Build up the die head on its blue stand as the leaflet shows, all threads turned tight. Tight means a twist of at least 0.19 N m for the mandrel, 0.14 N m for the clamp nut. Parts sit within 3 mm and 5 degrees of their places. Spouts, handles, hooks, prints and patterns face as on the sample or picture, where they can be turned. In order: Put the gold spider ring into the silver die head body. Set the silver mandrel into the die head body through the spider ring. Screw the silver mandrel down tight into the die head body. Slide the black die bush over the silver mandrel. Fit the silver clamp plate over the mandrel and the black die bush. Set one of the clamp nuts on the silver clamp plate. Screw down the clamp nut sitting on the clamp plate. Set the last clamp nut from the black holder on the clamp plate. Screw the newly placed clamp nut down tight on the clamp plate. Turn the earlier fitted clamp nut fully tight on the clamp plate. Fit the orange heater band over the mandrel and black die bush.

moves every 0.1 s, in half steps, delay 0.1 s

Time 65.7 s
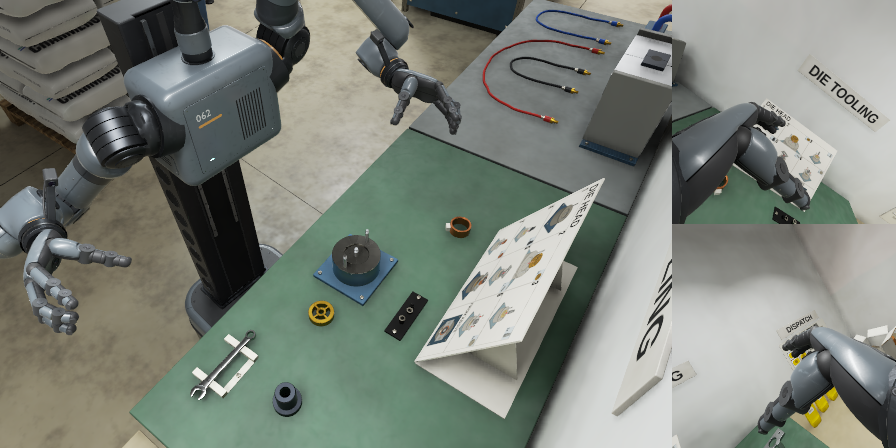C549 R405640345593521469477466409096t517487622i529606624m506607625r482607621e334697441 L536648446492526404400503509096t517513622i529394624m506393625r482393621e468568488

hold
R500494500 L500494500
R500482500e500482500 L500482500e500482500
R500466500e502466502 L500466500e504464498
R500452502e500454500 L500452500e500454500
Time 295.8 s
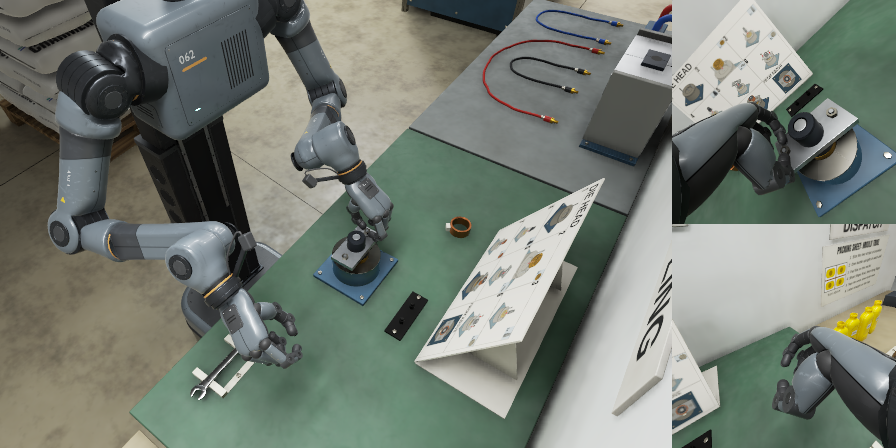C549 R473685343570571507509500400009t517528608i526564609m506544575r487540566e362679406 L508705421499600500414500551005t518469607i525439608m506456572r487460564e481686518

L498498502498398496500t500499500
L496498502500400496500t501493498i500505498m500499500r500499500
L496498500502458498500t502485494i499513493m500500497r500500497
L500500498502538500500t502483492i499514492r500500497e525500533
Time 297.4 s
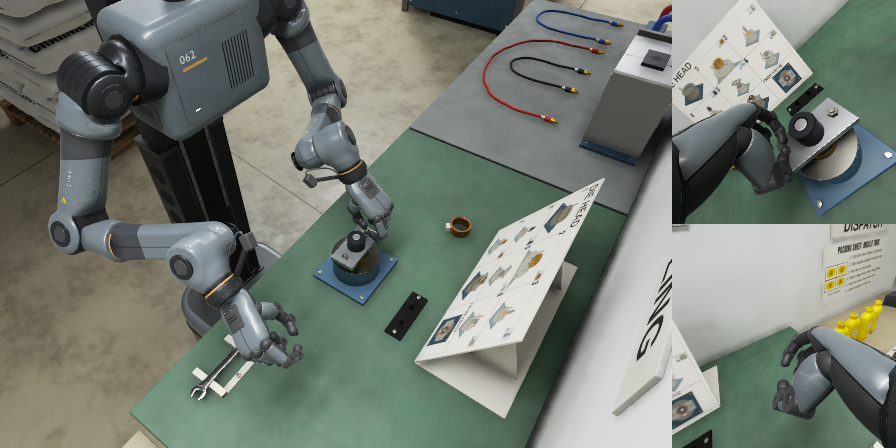C549 R474685343570571507509500400009t517528608i526564609m506544575r487540566e362679406 L508705422500600500419500559004t517468607i525439608m506456570r487460562e484685522

L498498502498398498500t501499501e446504408
L496498500500400498500t501492498i499506498m500500502r500500502
L498498498500456498500t502484493i499513493m500500497r500500497
L500500498502536498500r500500497
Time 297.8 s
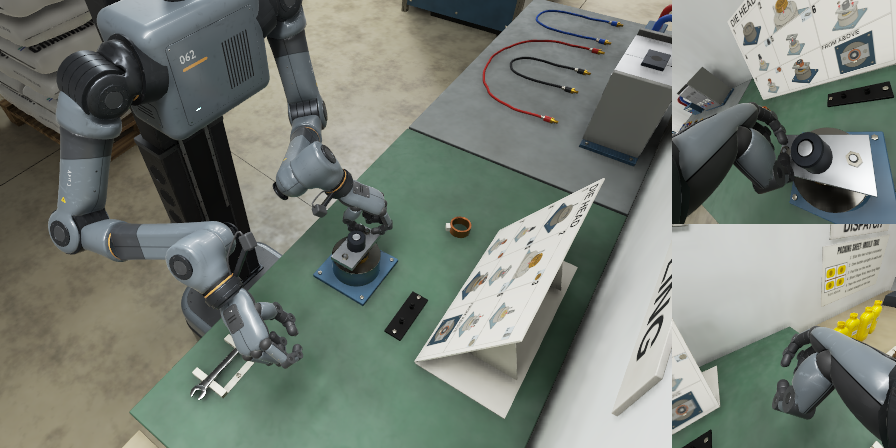C549 R474685343570571507509500400009t517528608i526564609m506544575r487540566e362679406 L507705422500600500401499484000t517466607i525441608m506456574r487460566e471687503

L506502503502586500500t503485493i499512493m500500497r500500497e550502578
L506502503502600502500i499513493m500500497r500500497
L506502501502600502500t503484492i499513492m500500497
L508504501502600502500t503486493i499512493r500500498e566476581
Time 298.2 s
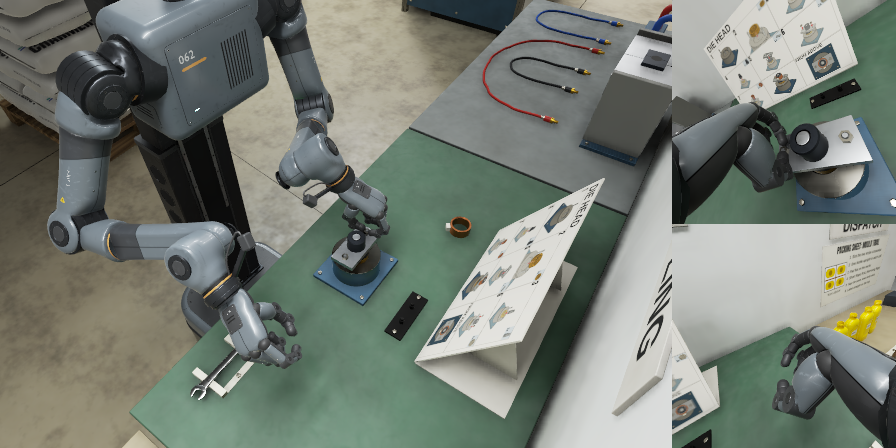C549 R473685343570571507509500400009t517528608i526564609m506544575r487540566e362679406 L508704421500600500410500543000t517465607i525441608m506456570r487460561e482686519

R502500500 L508504499502602502500t501494497i499505497m500501500r500499500e573464572
R504500500 L508504499502598502500t500501500i500499500m500500502r500500501e574458556
L508504501500540500500t500501500
L506504501498462500500t500502500i500498500
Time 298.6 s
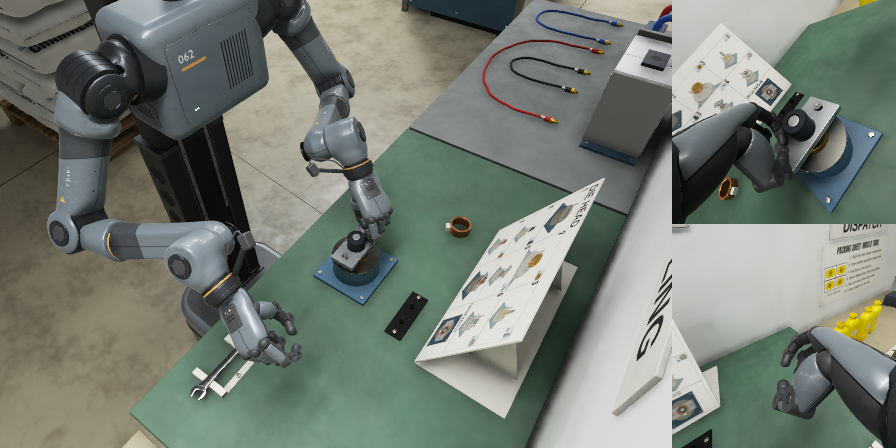C549 R474685343570571507509500400009t517528608i526564609m506544575r487540566e362679406 L508704421501600500458500591000t517465607i525441608m506457570r487459561e494680530

R498500498 L496502500498414500500t500502500i500497500r500500501
R494500497 L492498499500400498500t500502500i500498500
L494498499500398498500e440522421
L498498500498398498500t501499501i500500501m500500505r500500505
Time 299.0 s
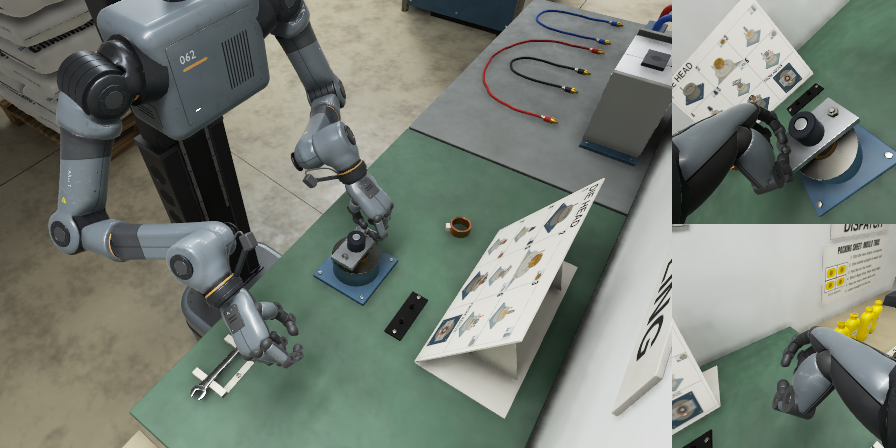C549 R474685343570571507509500400009t517528608i526564609m506544575r487540566e362679406 L508705422500600500419500558004t516468607i525438608m506456570r487460562e483685522

L500498502498398498500t501499500
L498498502500402498500t501495498i500504498m500500502r500500502
L496500500502458498500t501495498i500503498m500500498r500500499
L500500498502536498500r500500498e525502531
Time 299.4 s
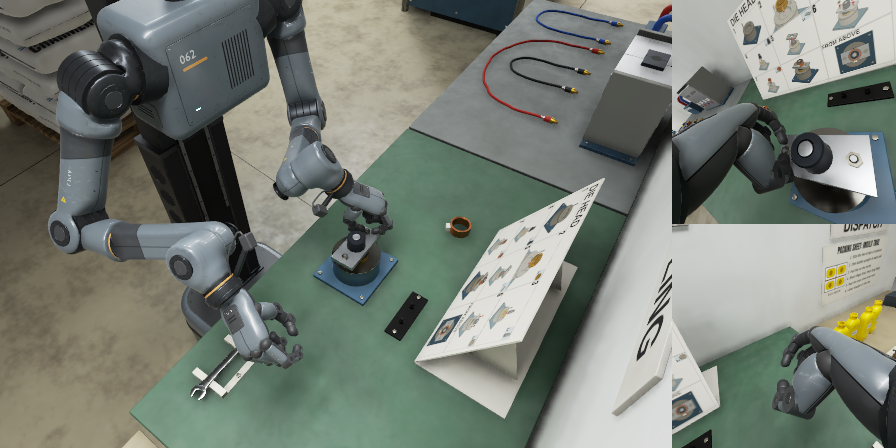C549 R474685343570571507509500400009t517528608i526564609m506544575r487540566e362679406 L508705422499600499401499489003t517467607i525439608m506456575r487460566e471687504

L506502501502584500500i500501500m500500498
L506502503502600502500r500500498
R504498502 L506502501502600502500m500500499e561486587
L506502499500600502500
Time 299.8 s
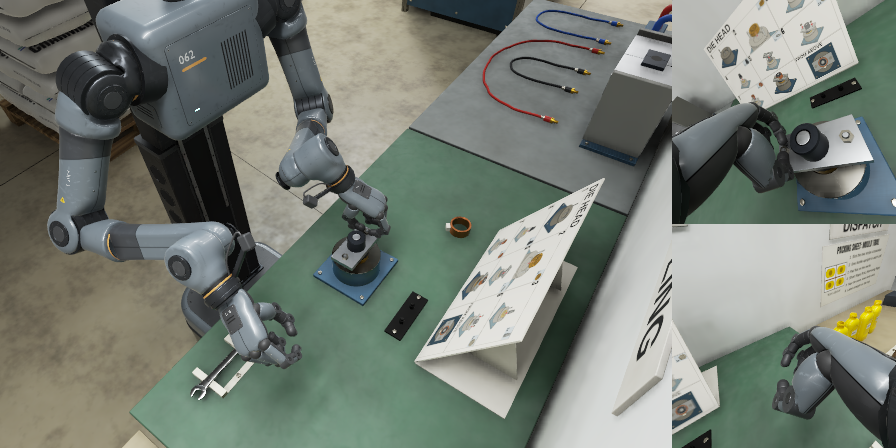C549 R473685343570571507509500400009t517528608i526564609m506544575r487540566e362679406 L508705422501600501406500534000t518465606i525441608m506456572r487460564e479687515

L506504497500602504500t500499500r500500501
L506504497500598504500t500501500i500499500
L504502498500542502500m500500501
L502502500500462500500t500502500i500498500
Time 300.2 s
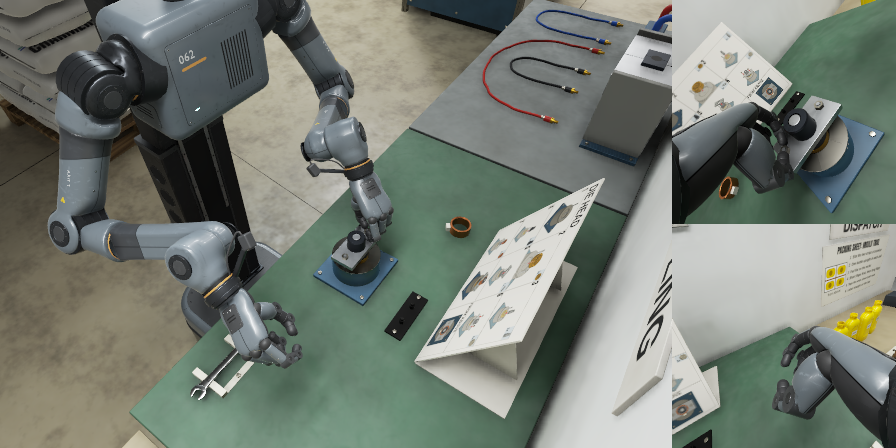C549 R474685343570571507509500400009t517528608i526564609m506544575r487540566e362679406 L508704421500600500454500589001t518466606i525441607m506456571r487460564e493680530

L496500500498414500500t500501500e441534453
L492498499498400498500
L496498500498398496500
R500500500 L498498502500398498500t500500501i500499501m500500503r500500502e441514413
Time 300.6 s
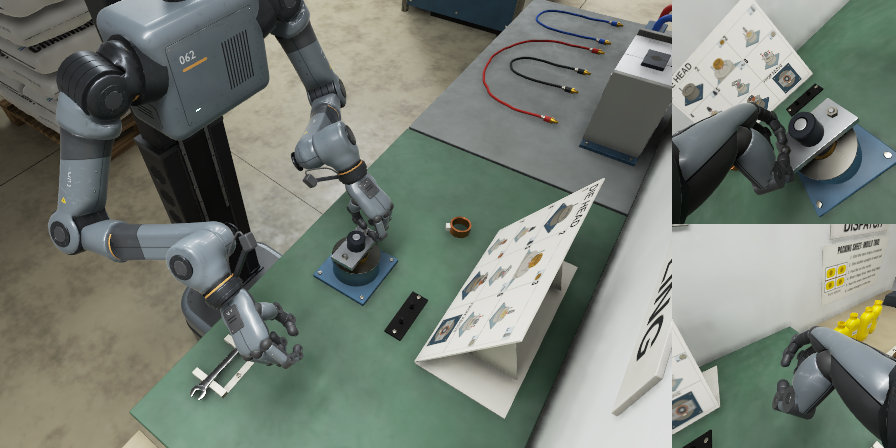C549 R474685343570571507509500400009t517528608i526564609m506544575r487540566e362679406 L508705421500600500419500559003t517468607i525439607m506456572r487460564e484685522

L498498502500398498500
L498498500500400498500t501496499i500502499m500500501r500500501
L498500498500458498500i500503499m500500498r500500499
L500500498500538498500r500500498e524502535
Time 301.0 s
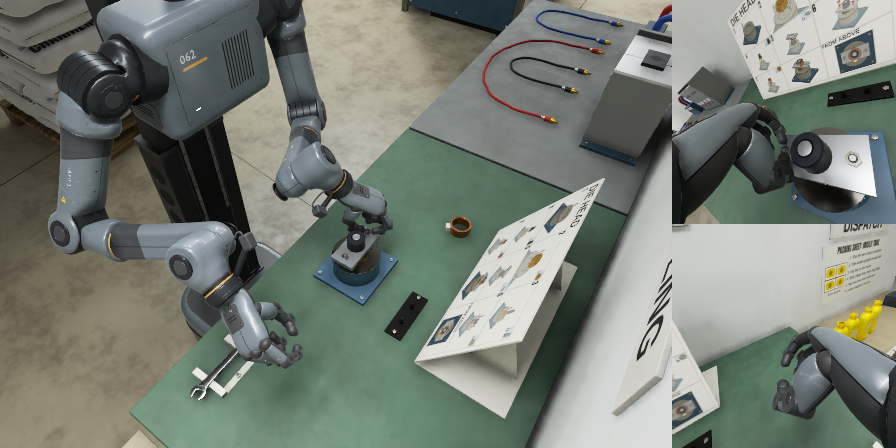C549 R473685342570571507509500400009t517528608i526564609m506544575r487540566e362679406 L508705422500600500401499484002t518467607i525440607m506456575r487460566e471687503

L506502503502586500500m500500498
L506502505502598502500t500497500
R504500502 L506502503502602502500t500496499i500501500m500500499r500500499e561486587
L506502497502602502500t500497499m500500499
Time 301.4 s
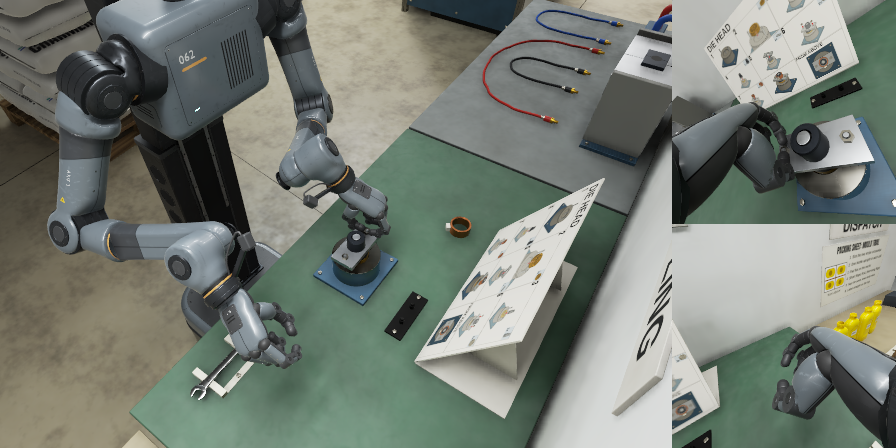C549 R473685343570571507509500400009t517528608i526564609m506544575r487540566e362679406 L508705422500600500410500543001t518466607i525441607m506456572r487460564e482686520

L506504497502600502500t500499500i500501500
L504506496500600504500t500501500i500499500m500500501r500500501
L504506498500572502500t500501500m500500501
L504502498498532502500t500502500i500498500
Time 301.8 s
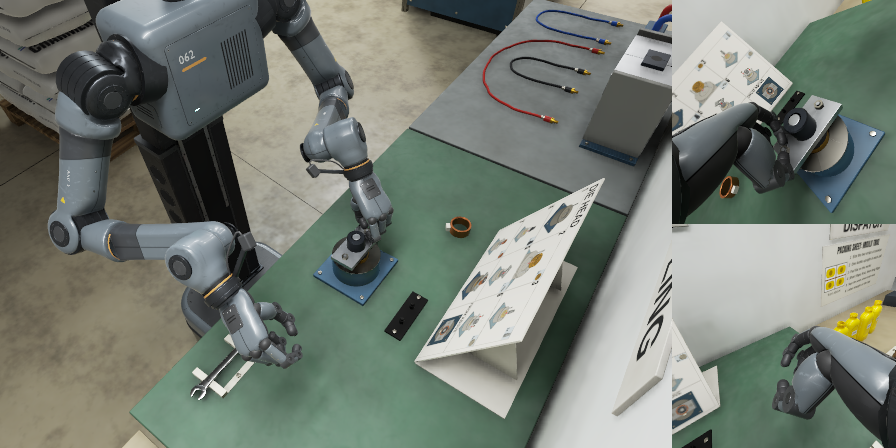C549 R473685343570571507509500400009t517528608i526564609m506544575r487540566e362679406 L508705421501600501454500589001t518466607i525441607m506456572r487460564e493680530

Lt500503500i500498500
Li500498500
R498498500 L500500500500500500500t500502500
L500502500i500499500
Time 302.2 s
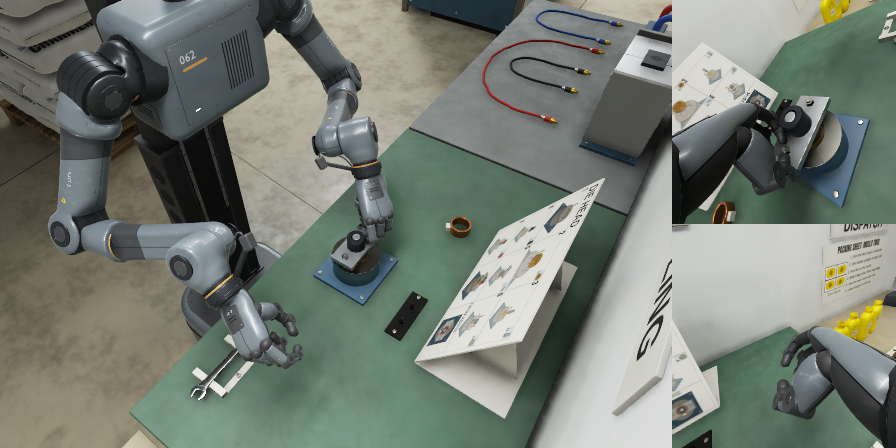C549 R474685343570571507509500400009t517528608i526564609m506544575r487540566e362679406 L508705421500600500467500594006t518470607i525438607m506456572r487460564e496679532

L502504500t500502501i500499501m500500501r500500501
Li500498501
Lm500500501r500500501
Lt499502501i500498501m500500501
hold
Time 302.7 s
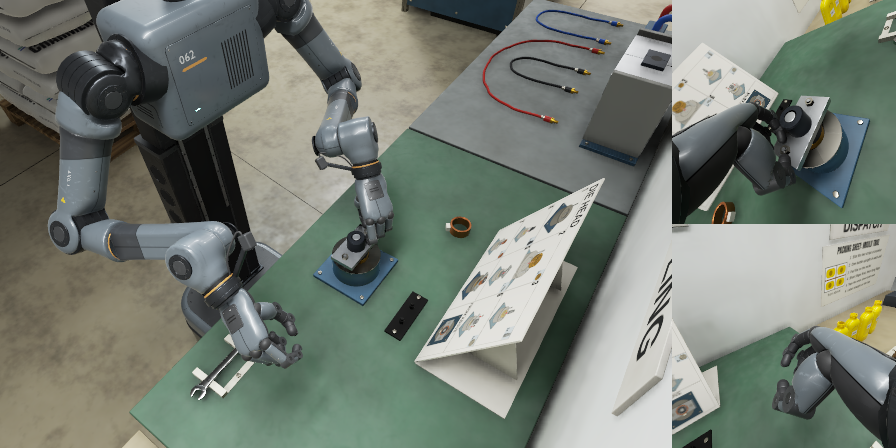C549 R474685343570571507509500400009t517528608i526564609m506544575r487540566e362679406 L508705421500600499467501594008t518471607i525437608m506457574r487460566e496678532

L500504502
L500502502500478500500
L500500500500446500500
L498500500500428498500t500501501i500499501e452530463
L496500500500424498500
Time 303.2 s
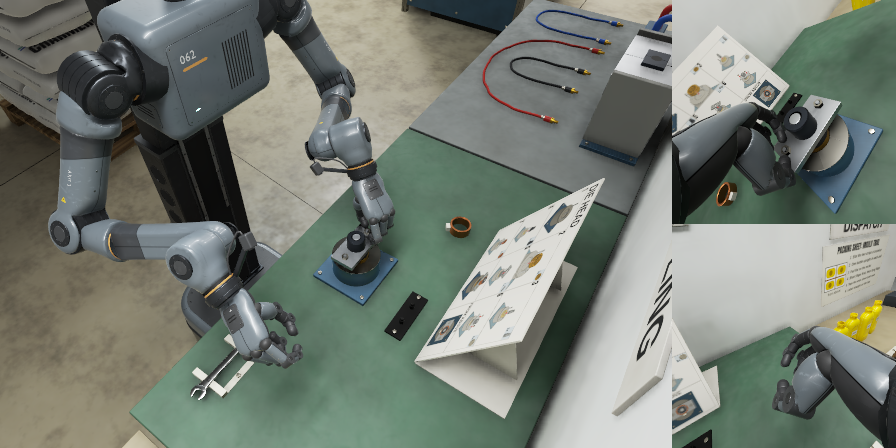C549 R474685343570571507509500400009t517528608i526564609m506544575r487540566e362679406 L509705421500600500439500579009t517472607i526436609m506456574r487460566e489683527

L496500500500446498500
L498504500500476500500
L500506502500494500500i500501500
hold
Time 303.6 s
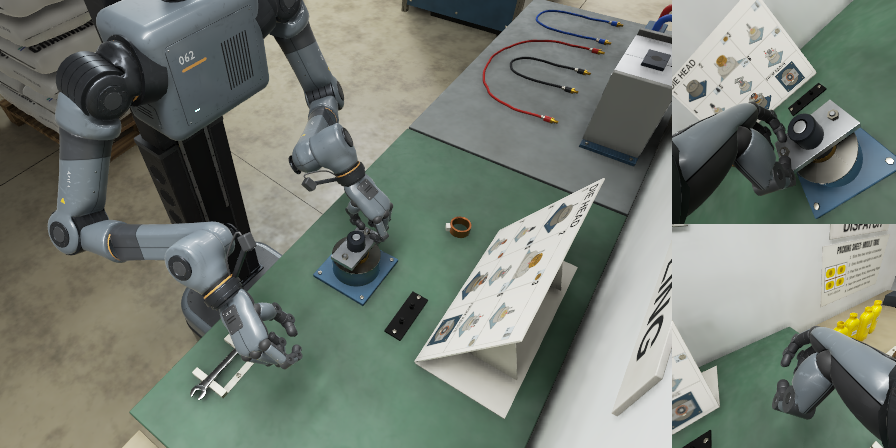C549 R473685342570571507509500400009t517528608i526564609m506544575r487540566e362679406 L508705421500600500422500562010t517472607i526435609m506456574r487460566e484685523

Lt500500501i500501500
hold
L500504500
L500502502i500500499
L502498502
hold
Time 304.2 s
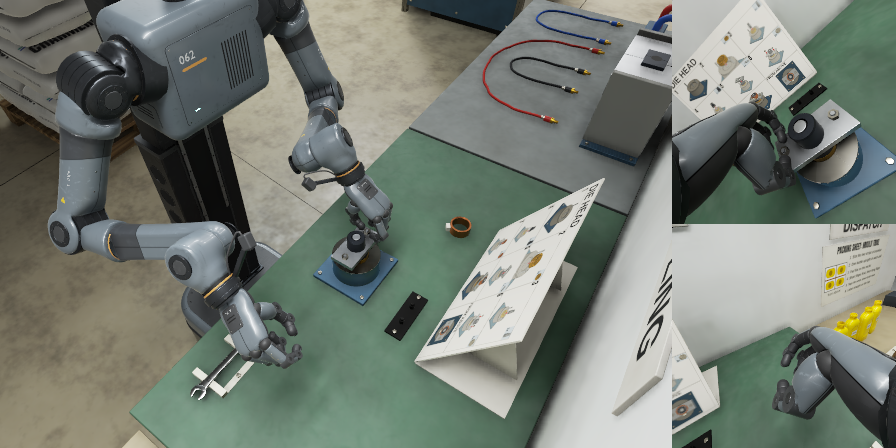C549 R474685343570571507509500400009t517528608i526564609m506544575r487540566e362679406 L508705421500600500421500562008t518471608i525437608m506456574r487460566e484685523

hold
Lt499499500i500500501m500500501r500500501
Lt500495500i500504501
hold
Li500505500
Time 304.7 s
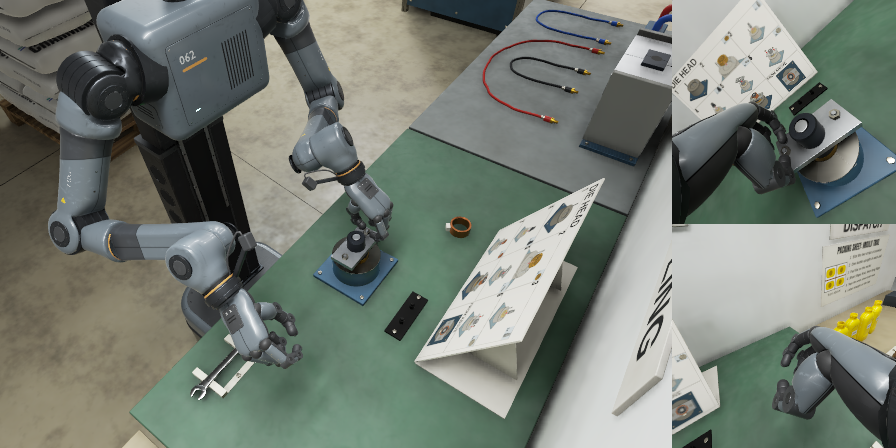C549 R474685343570571507509500400009t517528608i526564609m506544575r487540566e362679406 L509705421500600500421500562004t517468608i525439609m506457575r487460566e484685523

Lt500502499i500505500
L500502500i500505500
Lt500501499i500501499
Lt501491496i499507495m500500498r500500498
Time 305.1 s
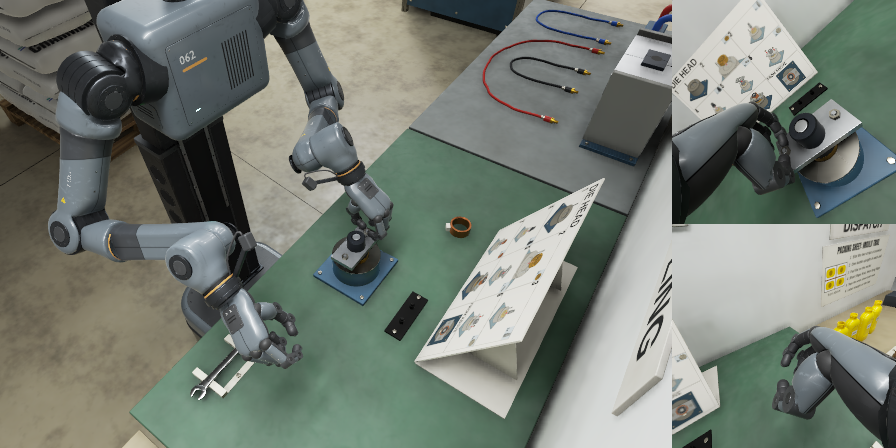C549 R474685343570571507509500400009t517528608i526564609m506544575r487540566e362679406 L509705421500600500421500562003t517470607i525443609m506457575r487460567e484685523

Lt502483493i499514491m500500497r500500497
Lt503480490i499518487m500500497r500500497
Lt502484493i499515490m500500497r500500497
Lt502489495i499512493m500500497r500500497
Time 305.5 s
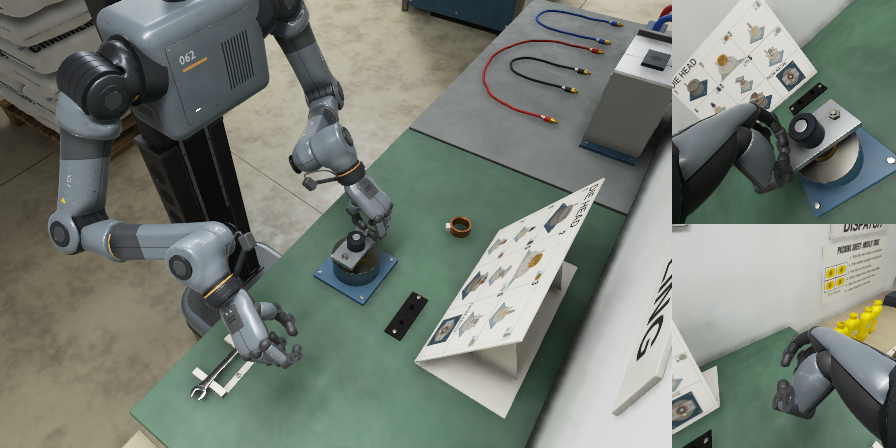C549 R474685343570571507509500400009t517528608i526564609m506544575r487540566e362679406 L508705421500600500421500562001t517467607i525443609m506456571r487460563e484685523

L500502500t501492496i499509494m500500497r500500497
L500504500m500500497r500500497
Lt501490495i499511493m500500497
L500504500500514500500t502487494i499513492m500500497r500499497
L500504500502534500500t503485493i499515490m500500497
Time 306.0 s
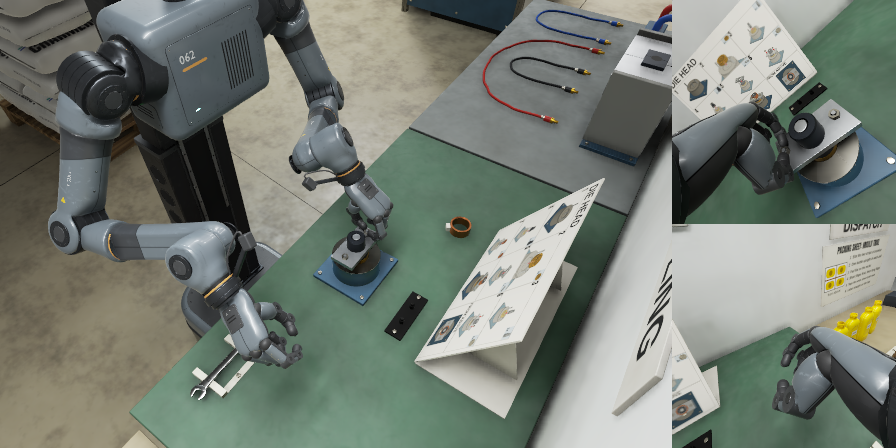C549 R474685343570571507509500400009t517528608i526564609m506544575r487540566e362679406 L508705421500600500422500563001t517467607i525443608m506456567r487460559e485685524

L502506500502546500500t503483492i499516489
L502506500500548500500t503481490i498518487m500499498r500499499
L502506498500548500500t503480489i498519486
L502506498502548502500r500499499
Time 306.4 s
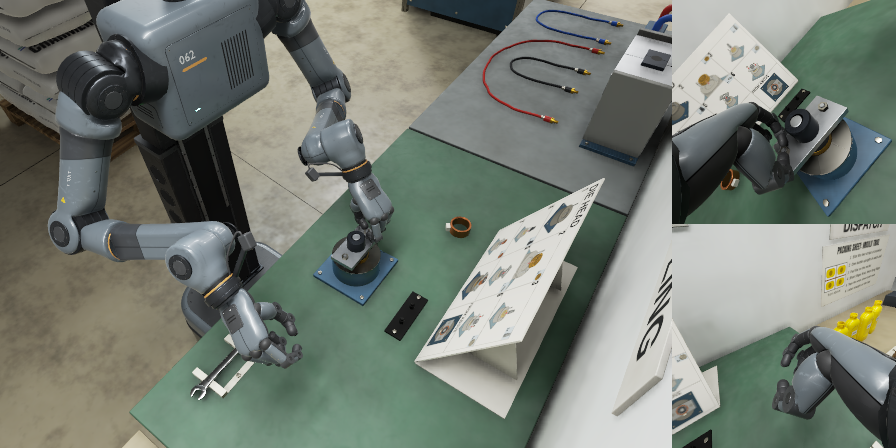C549 R473685343570571507509500400009t517528608i526564609m506544575r487540566e362679406 L508705421501600499446501584001t517467607i525443608m506456564r487458557e492681529

L502506500502534502500
L502506500500516500500
hold
hold
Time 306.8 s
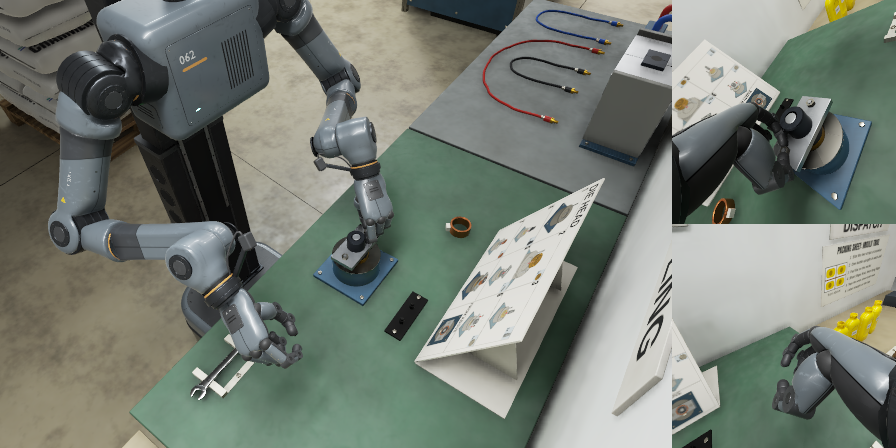C549 R473685343570571507509500400009t517528608i526564609m506544575r487540566e362679406 L508705421500600499465501594001t517467607i525443608m506455563r486457556e495679531

Lt502486494i499514492
Lt501497499i500504499
Lt500501500i500499500
L502506500t500502500i500498500
Lt500502500i500497500
Lt500503500i500497500
Lt500504501i500496501
Li500496501
L502502500500486500500t500503501i500496502
